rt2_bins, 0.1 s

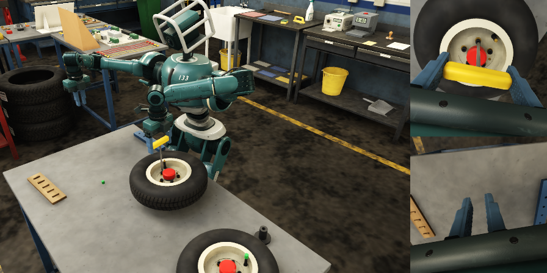R 419 -322 243, 0 1 -100, -100 3 0, 20. L 432 214 234, 0 -1 -100, -100 0 0, 84. Base. Camera 1142 1002 922, -66 -53 -53, -63 78 1

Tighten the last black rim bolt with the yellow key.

0 128 128 128 128 128 128 210 128 128 128 128 128 128 81 128 128 128
